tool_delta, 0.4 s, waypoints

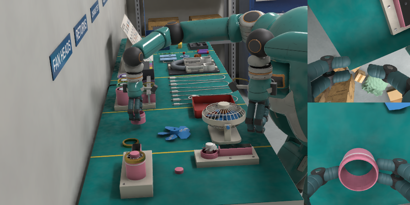R -98 620 1534, 0 100 -1, -15 -1 -99, 49, tips 0 -35 133, 12 31 130, -12 31 130. L 255 492 1085, 1 100 0, 48 0 88, 24, tips 0 21 129, 12 -20 131, -12 -20 131. Base. Camera 661, -2 34 94, 100 6 0

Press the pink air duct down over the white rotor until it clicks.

R596599463500501500485t500509497i500493498m500493498 L500500500500500500499t500500500i500500500m500500500
